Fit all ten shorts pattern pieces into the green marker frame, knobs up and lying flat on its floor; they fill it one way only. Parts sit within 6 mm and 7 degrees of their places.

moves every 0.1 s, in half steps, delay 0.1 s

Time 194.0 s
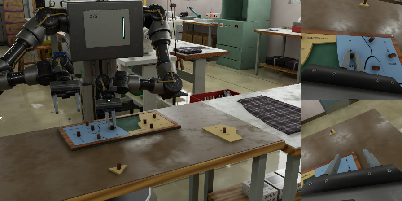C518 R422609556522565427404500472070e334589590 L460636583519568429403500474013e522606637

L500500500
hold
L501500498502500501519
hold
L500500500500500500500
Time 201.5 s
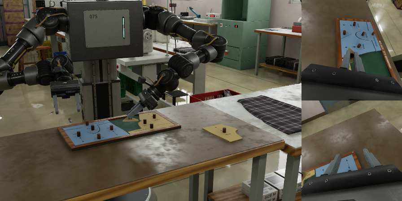C518 R422609556522565427404500472070e334589590 L477622582425565488485501599012e573562633

L503500590500540500500
L505500591500542500500
L506500589502542501500
L506500589502542501500
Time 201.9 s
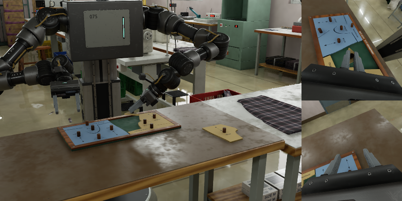C518 R422609556522565427404500472070e334589590 L478622600425565510513501599012e575559635

L505502586502540501500
L506506580500536500500
L507520564500530500500
L504540544501522498500
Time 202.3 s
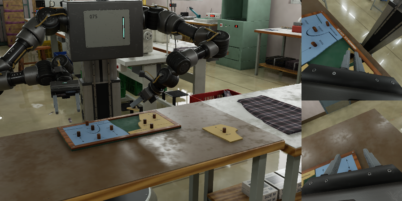C518 R422609556522565427404500472070e334589590 L480623618430565530540501592012e576557634

L502550524501512498500
L501546510
L501530503
L500514500
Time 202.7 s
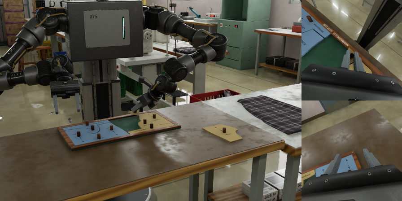C518 R422609556522565427404500472070e334589590 L480632625434565538550500587012e573561633

hold
hold
L500500500
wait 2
L500504500
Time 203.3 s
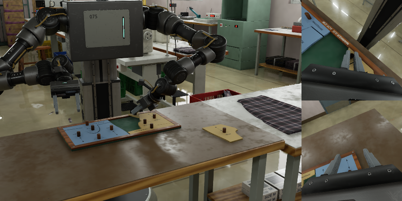C518 R422609556522565427404500472070e334589590 L480634625434565538550500587012e572562633

L500506500
L500508500
L500508500
L500510500
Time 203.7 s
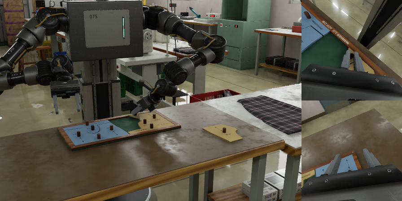C518 R422609556522565427404500472070e334589590 L480635625434565538550500587012e572563633

L499508502
L501506505
L505502507
L505502507
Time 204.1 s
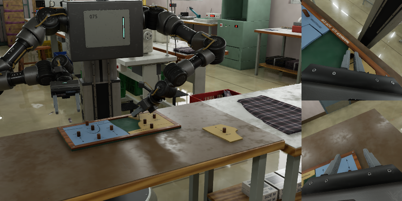C518 R422609556522565427404500472070e334589590 L480636625434565538550500587012e572564633

hold
hold
L500500500
hold
hold
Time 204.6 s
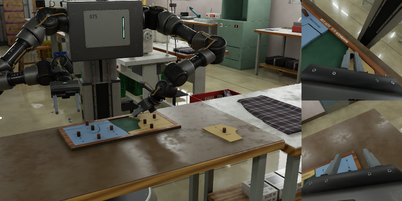C518 R422609556522565427404500472070e334589590 L481636626434565538550500587012e572564634

hold
L500500500500500500520
hold
hold
hold
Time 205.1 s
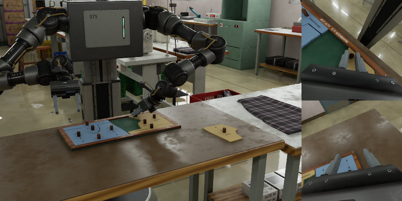C518 R422609556522565427404500472070e334589590 L481636626434565538550500587027e572564634

L500492500
L501476503
L503460502
L508448498499498502500
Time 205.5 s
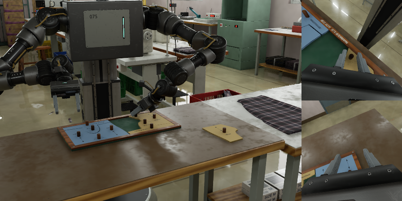C518 R422609556522565427404500472070e334589590 L481634626434565538549500587032e573563634

L519450491499492502500
L542470480500482500500
L561488471500476500500
L579498463500470500500
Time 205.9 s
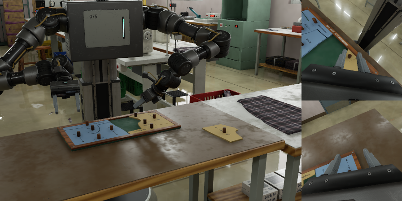C518 R422609556522565427404500472070e334589590 L485625624432565533544501590032e579557638

L589500459500466500500
L590500457500464500500
L590500457500462500500
L590502457501462498500
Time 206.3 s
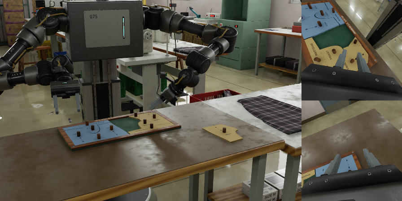C518 R422609556522565427404500472070e334589590 L503625615426565516521501598032e588554652

L590502457501464498500
L590500457500464500500
L590500457500464500500
L591500456500464500500
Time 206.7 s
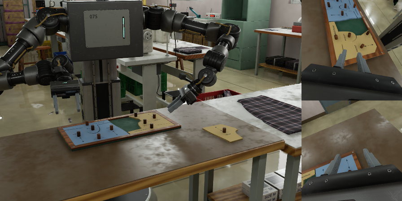C518 R422609556522565427404500472070e334589590 L522625606425566496494500600032e594552664

L590500457500464500500
L590502457498464499500
L591502458499464497500
L591500458501464498500
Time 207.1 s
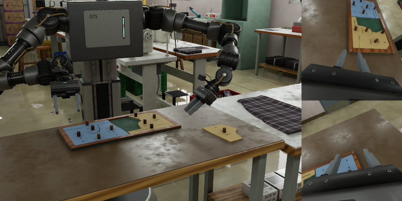C518 R422609556522565427404500472070e334589590 L542625597428565476468500595032e596551672

L591500456501464498500
L591504456500464500500
L590510457500464500500
L584516463500466500500
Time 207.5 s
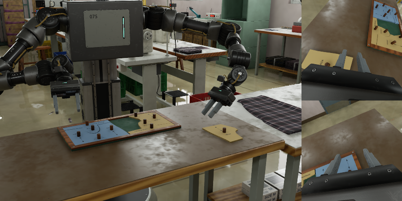C518 R422609556522565427404500472070e334589590 L561626588437566459445499583032e597552675

L572518468499472497500
L551516476499480497500
L527510486500488500500
L510506494500494500500
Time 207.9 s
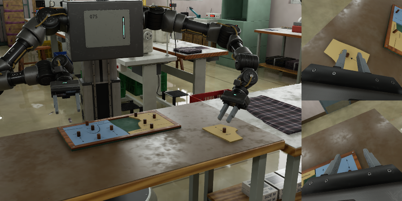C518 R422608556522565427404500472070e334589590 L576629581447566447429500571032e596554674

hold
hold
L500500500
hold
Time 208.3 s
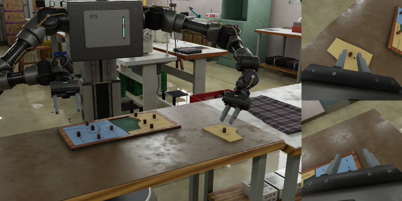C518 R422609556522565427404500472070e334589590 L578630580448566446428500569032e596555674

hold
L496512495
L493522492
L490530489
L490530489
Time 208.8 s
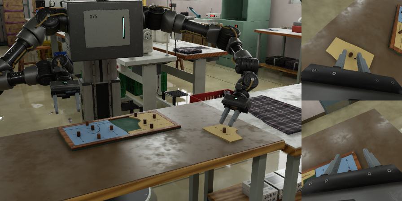C518 R422609556522565427404500472070e334589590 L577633579448566446428500569032e595556672

L492526490
L494518494
L495510497
L498506499
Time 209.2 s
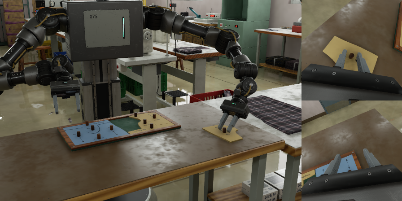C518 R422609556522565427404500472070e334589590 L575638577448566446428500569032e594559669

hold
hold
L500498500500500500468
hold
hold
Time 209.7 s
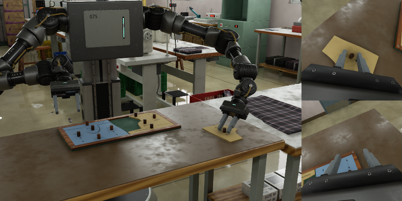C518 R422609556522565427404500472070e334589590 L575638577448566446428500569032e593560669

L500500500
hold
hold
L500498500
L500484500
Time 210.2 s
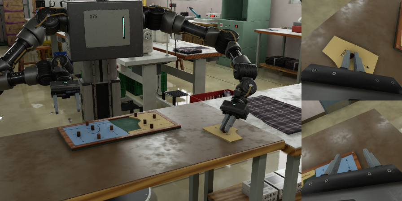C518 R422609556522565427404500472070e334589590 L575638577448566446428500569012e593560669

L497468501
L486450504e514468515
L471440506500500500500
L447442511
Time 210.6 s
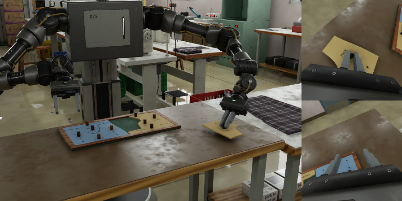C518 R422609556521565427404500472070e334589590 L574632578448566446428500569012e595556671

L423458517
L405476523
L400492525500498500500
L394498524
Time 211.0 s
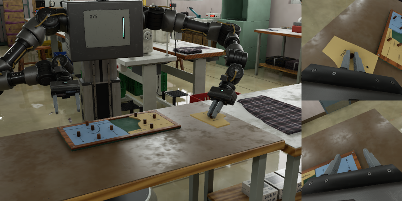C518 R422609556522565427404500472070e334589590 L559623581449567446427500569012e597553677

L394500524
L394498524499500502500
L395500525
L395500525
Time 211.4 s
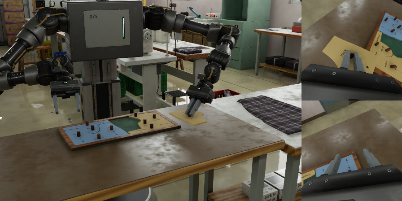C518 R422609556521565427404500472070e334589590 L537623586450567445426500568012e597556678

L395500525e486524469
L395498525500498500500e483526462
L394498524e478532455
L393500525
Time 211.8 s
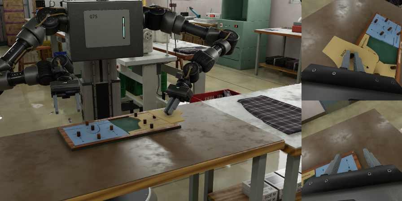C518 R422609556521565427404500472070e334589590 L515623591450566444426500567012e594561672

L395500525
L395498525
L397500526502498501500
L404504522
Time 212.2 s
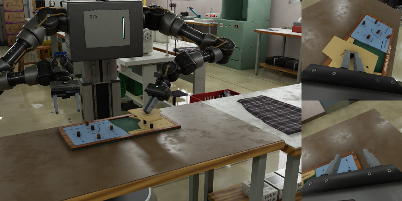C518 R422609556521565427404500472070e334589590 L492623596450566444426500567012e586571661

L412512520
L435528516
L459544511e465558512
L483544506e479546527
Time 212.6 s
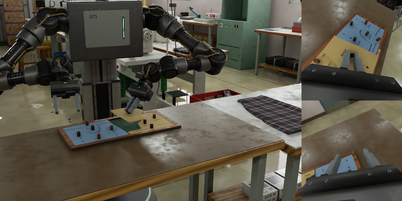C518 R422609556522565427404500472070e334589590 L474626600451567444425500566012e575582651

L496536502e490532529
L500522500e498516520
Le499506509
L500500500
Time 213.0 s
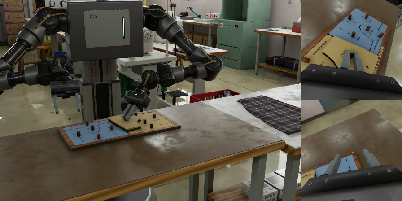C518 R422608556522565427404500472070e334589590 L472634601450567444425500566012e572589656

hold
hold
L500502500
L501506498
L501508498
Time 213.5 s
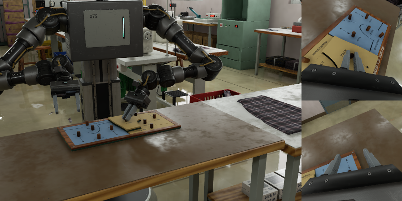C518 R422609556521565427404500472070e334588590 L472634601450567444425500566012e572589656

L502508501
L502508501
L500508500
hold
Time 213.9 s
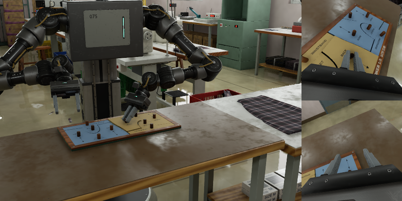C518 R422609556522565427404500472070e334588590 L472636601450567444425500566012e572590658

hold
L500500500
hold
hold
L500500500500500500520
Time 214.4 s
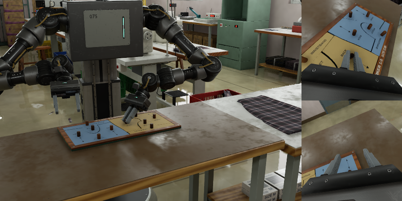C518 R422609556522565427404500472070e334588590 L472636601450567444425500566012e571591658

hold
hold
hold
L499492502
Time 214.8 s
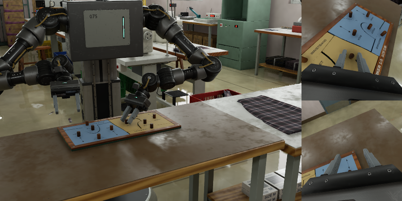C518 R422609556522565427404500472070e334588590 L472637601450567444425500566032e571591658

L499456502
L500416500e514434432
L501396498e514398401
L501402498503500499538e503382395
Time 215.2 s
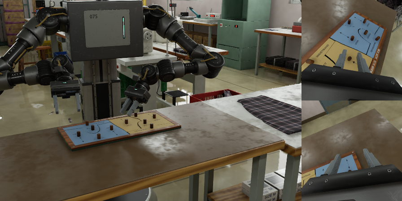C518 R422608556521565427404500472070e334589590 L472625601450566444425500566032e573585652

L500436500e498416427
L500478500501500498500e498464468
Le499492490
hold
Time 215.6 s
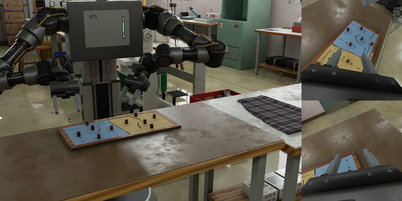C518 R422609556522565427404500472070e334589590 L472614601451567444425499566068e573569638

hold
L500500500
hold
hold
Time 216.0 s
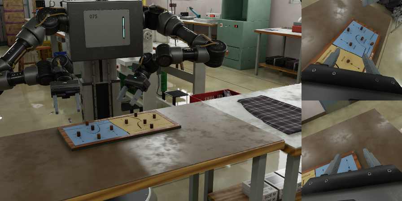C518 R422609556522565427404500472070e334589590 L472614601451567444425500566070e573568637

hold
hold
hold
hold
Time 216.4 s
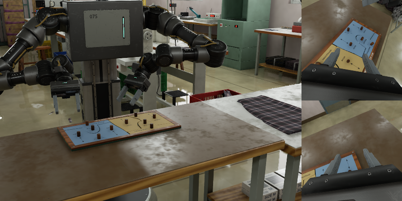C518 R422609556522565427404500472070e334589590 L472614601451567444425500566070e573568637

hold
hold
hold
hold
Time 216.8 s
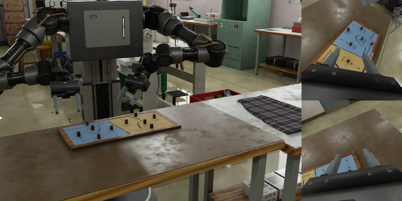C518 R422609556522565427404500472070e334589590 L472614601451567444425500566070e573568637

done
